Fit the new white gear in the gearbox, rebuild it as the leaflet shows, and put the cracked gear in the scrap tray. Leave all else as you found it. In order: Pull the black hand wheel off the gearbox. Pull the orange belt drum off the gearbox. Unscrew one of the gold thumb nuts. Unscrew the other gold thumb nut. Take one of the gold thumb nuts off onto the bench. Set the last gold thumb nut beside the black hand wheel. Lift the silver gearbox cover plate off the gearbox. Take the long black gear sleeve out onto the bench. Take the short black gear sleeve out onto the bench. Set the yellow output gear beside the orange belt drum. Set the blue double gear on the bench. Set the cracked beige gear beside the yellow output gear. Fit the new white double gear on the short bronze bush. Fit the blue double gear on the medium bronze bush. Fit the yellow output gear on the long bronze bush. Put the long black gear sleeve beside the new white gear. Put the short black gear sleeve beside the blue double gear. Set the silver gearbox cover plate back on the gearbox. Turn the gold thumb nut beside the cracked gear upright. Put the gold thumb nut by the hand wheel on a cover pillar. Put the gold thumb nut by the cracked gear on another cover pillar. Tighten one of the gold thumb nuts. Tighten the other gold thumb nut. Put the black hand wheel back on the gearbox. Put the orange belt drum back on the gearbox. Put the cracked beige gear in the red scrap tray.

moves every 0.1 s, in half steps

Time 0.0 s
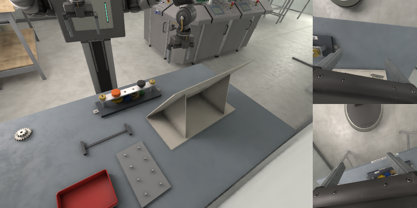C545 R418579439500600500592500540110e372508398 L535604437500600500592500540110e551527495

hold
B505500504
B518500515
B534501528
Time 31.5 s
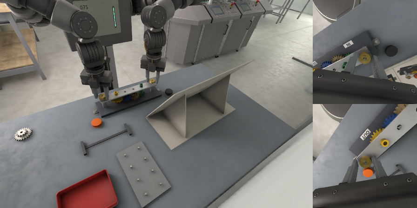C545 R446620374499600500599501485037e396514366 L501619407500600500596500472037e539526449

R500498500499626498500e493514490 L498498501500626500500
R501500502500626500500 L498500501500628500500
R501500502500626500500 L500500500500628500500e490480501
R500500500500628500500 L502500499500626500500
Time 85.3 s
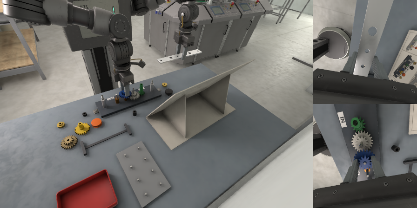C545 R469624388500600500557500418033e416530369 L538604446500600500553500415039e562518500

R500530500500492500500
R500520500
R500510500
R500504500
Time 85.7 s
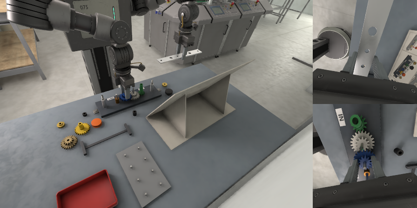C545 R469628388500600500559500419033e417533368 L538604446500600500553500415039e562518500

hold
hold
R500502500500500500515
hold
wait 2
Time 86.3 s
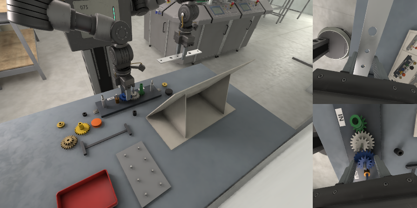C545 R469628388500600500559500419048e417533368 L538604446500600500553500415039e562518500

hold
R498498501
R498490501e499486504
R498474501
R498458499
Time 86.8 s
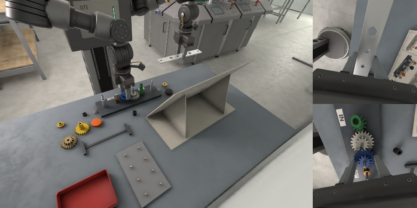C545 R469626388500600500559500419048e417531369 L538604446500600500553500415039e562518500

R497444497
R487446485500502500503
R472460469
R453476447500502500495
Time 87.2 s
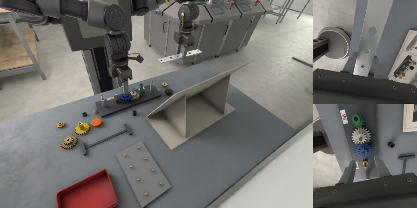C545 R467616385500600500558500419051e411524368 L538604446500600500553500415039e562518500

R440484430500504500500
R430488421500504500488
R428494419500504500500
R430500419500504500500
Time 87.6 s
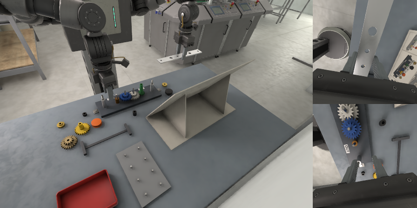C545 R453614369500600500556500417039e396523362 L538604446500600500553500415039e562518500

R430506421500504500500
R430512421500504500500e434504482
R430516421500504500500
R436516427498504501497
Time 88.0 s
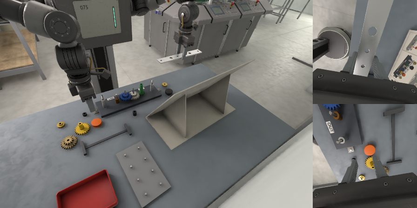C545 R439616353501600500554500416039e381524357 L538604446500600500553500415039e562518500

R446520439499504502507
R462524457501502502515
R480528477500502500500
R493524492498502499490
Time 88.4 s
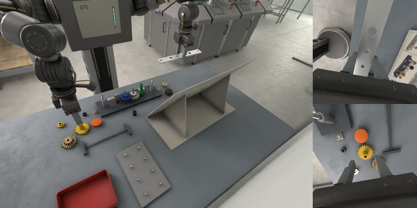C545 R431620343500600501552500415052e375528355 L538604446500600500553500415039e562518500

R499514498498500501500
hold
hold
hold
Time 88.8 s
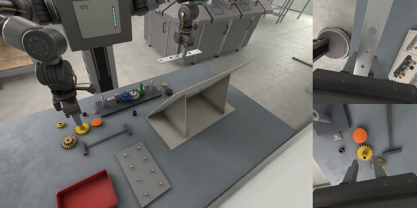C545 R431622343500600500552500415036e375529355 L538604446500600500553500415039e562518500

hold
hold
R499512502
R499526502500500500496
R498544501
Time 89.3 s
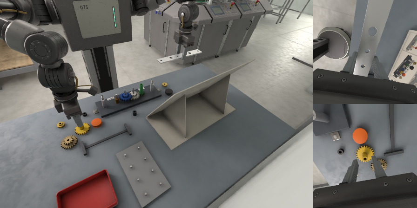C545 R431626343500600500552500415034e376531354 L538604446500600500553500415039e562518500

R500554500
R498548501
R498534501
R500516500
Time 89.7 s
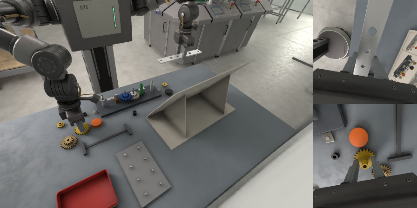C545 R430635343500600500552500415032e377537353 L538604446500600500553500415039e562518500

hold
hold
R500500500500500500476
hold
R498500501
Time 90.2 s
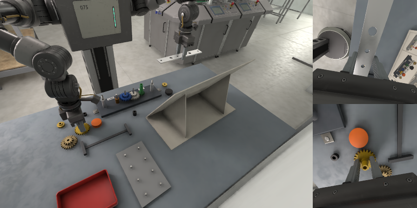C545 R431635343500600500552500415019e377537352 L538604446500600500553500415039e562518500

hold
hold
hold
R501482502
R504464505
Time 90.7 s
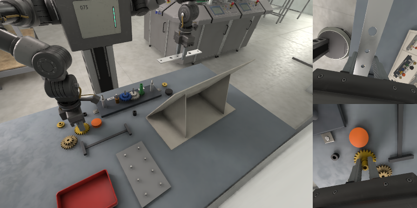C545 R431634343500600500552500415017e377537353 L538604446500600500553500415039e562518500

R517446522
R531440541
R544436558500500500500
R552438570e542454523
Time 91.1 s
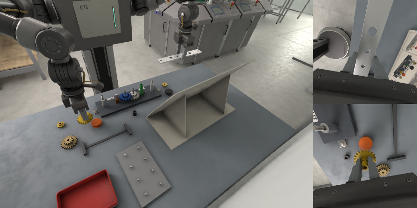C545 R436622350500600500552500415017e380529355 L538604446500600500553500415039e562518500

R556442575e550454527
R556446577
R559462580
R563480584
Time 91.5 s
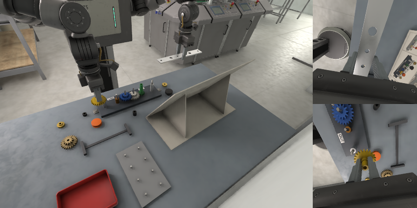C545 R448612366500600499552500414017e390521361 L538604446500600500553500415039e561518500

R559502580
R555516571500500500500
R539522553
R522520531500500500500
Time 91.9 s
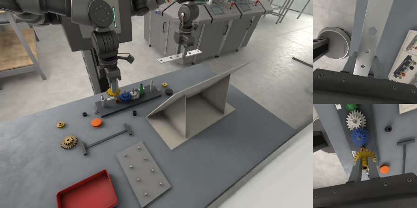C545 R459614381499600499552500415017e404523365 L538604446500600500553500415039e561518500

R508518512
R501516502
R500516500
R500516500
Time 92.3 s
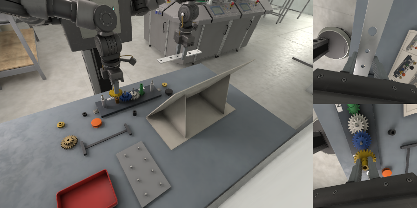C545 R460617382499600500552500414017e406525365 L538604446500600500553500415039e561518500

hold
hold
hold
hold
hold
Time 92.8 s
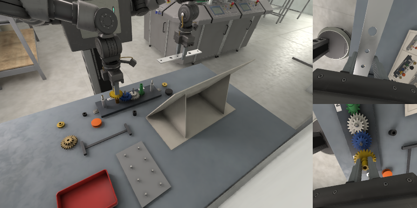C545 R460618382500600499552500414017e406526365 L538604446500600500553500415039e562518500

R500516500500490500500
R500530500500480500500
R500534500500482500500
R500526500
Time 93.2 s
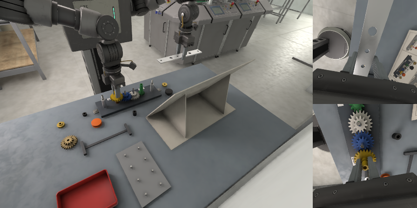C545 R460623382499600499560500420017e408529364 L538604446500600500553500415039e562518500

hold
R500504500
R500502500
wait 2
R500502500500500500515
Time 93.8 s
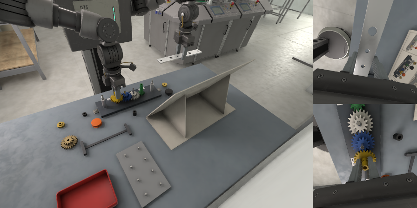C545 R460625382500600499560500420017e408530364 L538604446500600500553500415039e562518500

hold
hold
hold
hold
R498498501
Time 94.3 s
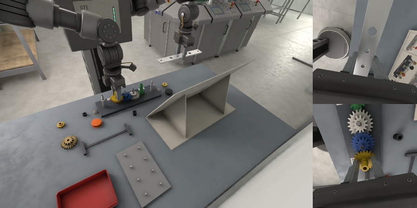C545 R460625382499600499560500420032e408530364 L538604446500600500553500415039e562518500

R498490501
R500474500
R502456499
R503446497502500499500e489458512
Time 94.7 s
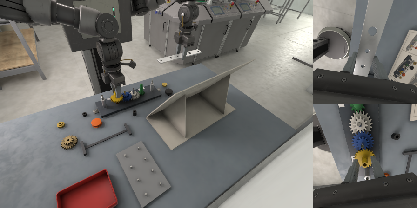C545 R460621382500600499560500420032e407527365 L538604446500600500553500415039e562518500

R517454489502502499505
R534478475500506500500
R555506461500508500500
R572526447500510500500
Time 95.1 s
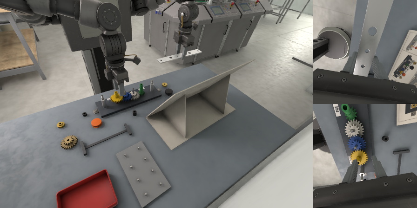C545 R467615377500600500558500418037e410524368 L538604446500600500553500415039e561518500

R578536445500510500500
R571540452499508498500
R552540466499506498500
R527540479
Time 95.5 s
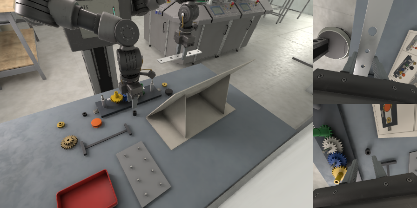C545 R481623368500600501553501415037e422532372 L538604446500600500553500415039e561518500

R510532491498502499500
hold
hold
hold
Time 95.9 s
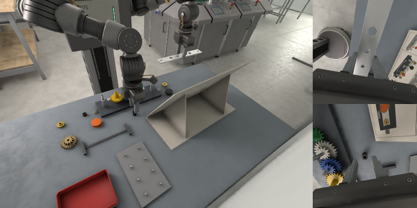C545 R482627366500600500552500415037e424535373 L538604446500600500553500415039e561518500

hold
R500518500500500500496
R500536500
R500546500
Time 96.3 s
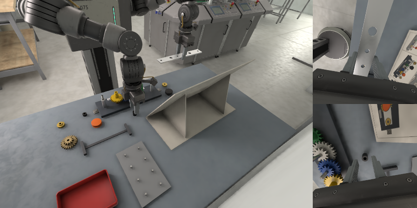C545 R482631367500600500552500415033e425538372 L538604446500600500553500415039e562518500

R500540500
R501526502
hold
hold
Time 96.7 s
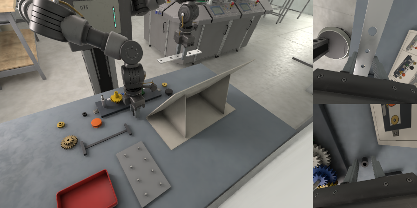C545 R483636367500600500552500415033e426542372 L538604446500600500553500415039e562518500

R498498501500500500475
hold
hold
hold
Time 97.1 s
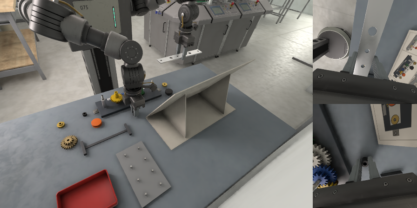C545 R482636367500600500552500415017e425542372 L538604446500600500553500415039e562518500

hold
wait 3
R499484502
R498468509
R496452528
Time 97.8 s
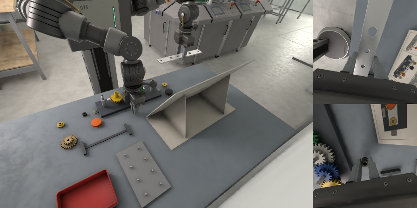C545 R482632368500600500552500415017e425539372 L538604446500600500553500415039e561518500

R490444551
R488436570
R487436581
R487446583
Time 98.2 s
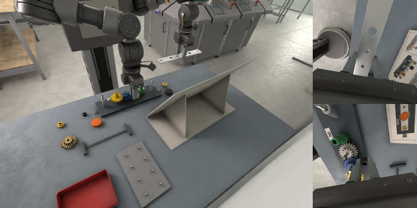C545 R480619382501600499552499415017e422530373 L538604446500600500553500415039e562518500

R488462579
R491482559
R494498537
R498510515
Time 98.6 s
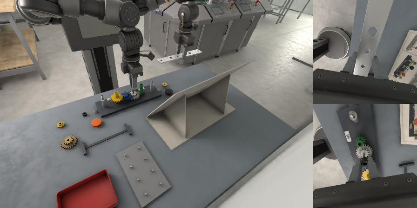C545 R479616393500600500552499414017e423527375 L538604446500600500553500415039e561518500

R500514506
R500516500
R498516501
R498512501
